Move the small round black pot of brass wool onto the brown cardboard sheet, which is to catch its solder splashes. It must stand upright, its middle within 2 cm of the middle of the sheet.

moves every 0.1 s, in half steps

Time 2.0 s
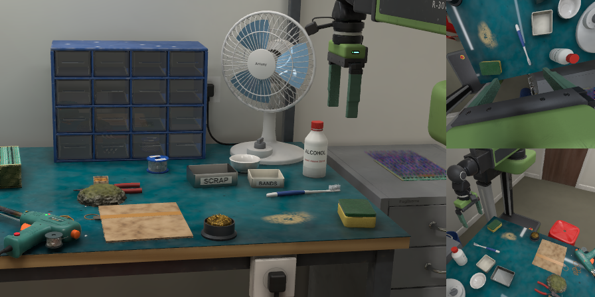C515 R569586652500600500482500598110e575519628

hold
R490500493499498502500
R477500484499496504500
R453500466498492506500
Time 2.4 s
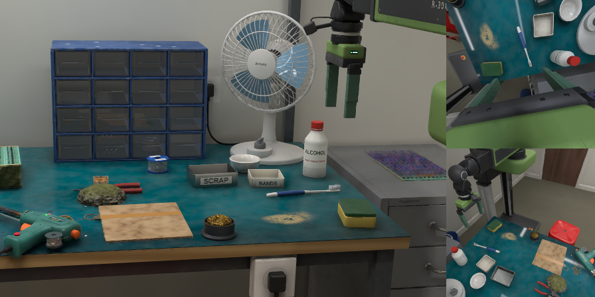C515 R567586651499600499481501598110e574519627

R428498447497486510500
R407498428496482515500
R395496417495478516500
R392496411494478518500
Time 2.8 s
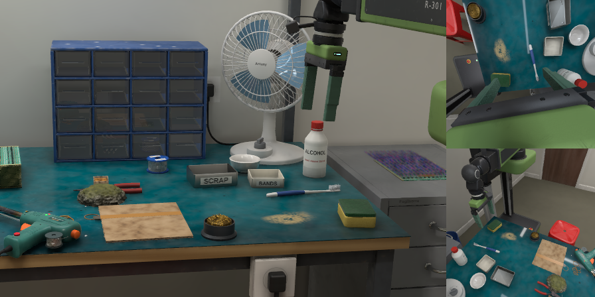C515 R551586639492600497470500595110e567519619

R388494409492478517500
R391494406491476518500
R391492403491476518500
R395490401491476518500
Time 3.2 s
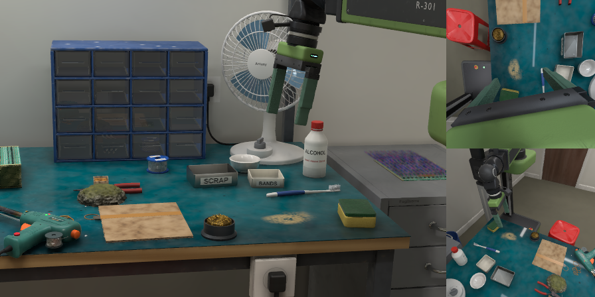C515 R532585623483598491457501590110e556519608

R396488399491476518500
R397488398489474517500
R398486396489474517500
R403486397489476517500
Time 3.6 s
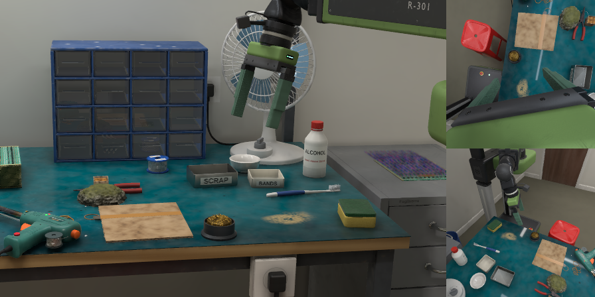C515 R514583606476595483444501583110e546519598

R408486396491476515500
R423486410492480514500
R441488429491484511500
R463492456494490508500
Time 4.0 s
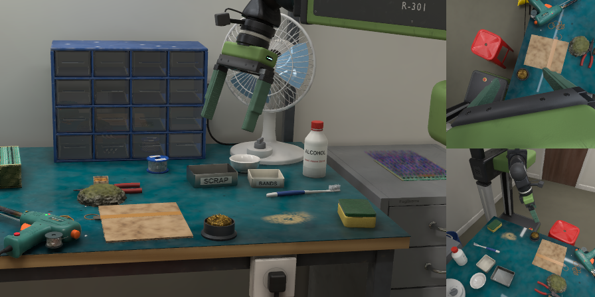C515 R502581591471593476435500576110e538519589

hold
hold
hold
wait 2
R500506500e499508502
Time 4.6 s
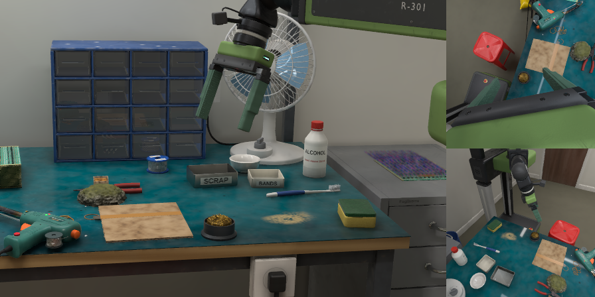C515 R500581590470592475434500575110e537519588

R500518500e499520502
R500534500e499534502
R500550500e496546499
R500562500e494554498
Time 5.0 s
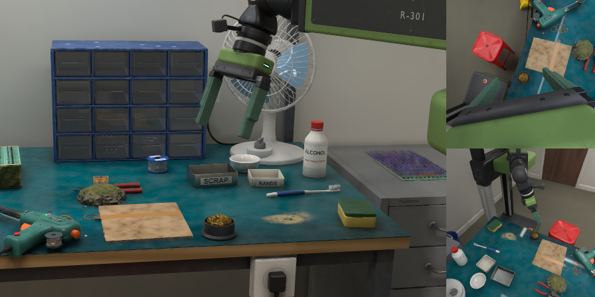C515 R501585590470592475434500575110e537524588

R498570499e491556495
R498570499e492556497
R500568500e496556499
R500568500e497556500
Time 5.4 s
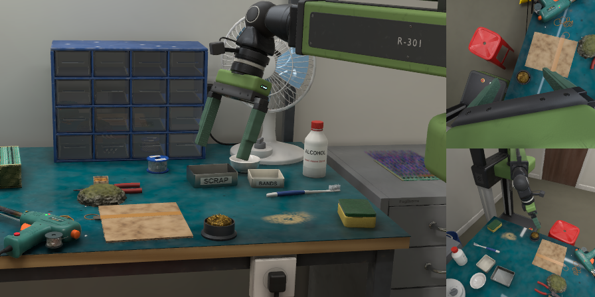C515 R500595590471593476434500575110e536534587

R500566500e499556502
R500564500e499556502
R500566500e499556502
R500566500e499556502
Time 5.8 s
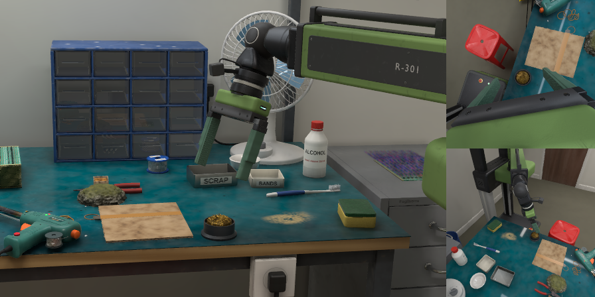C515 R500606590471593476434500575110e536544587

R500566500e497556500
R500566500e497556500
R500566500e497556500
R500562500e500556503
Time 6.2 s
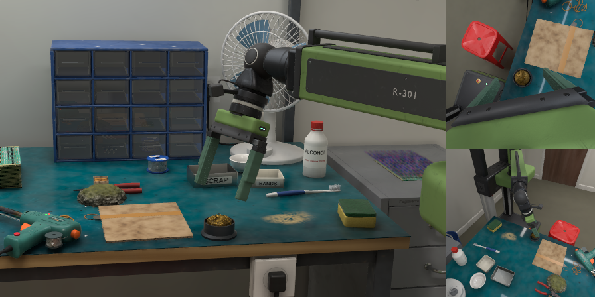C515 R500616590471593476434500575110e536554587

R500552500e504554505
R500536500e504540505
hold
hold
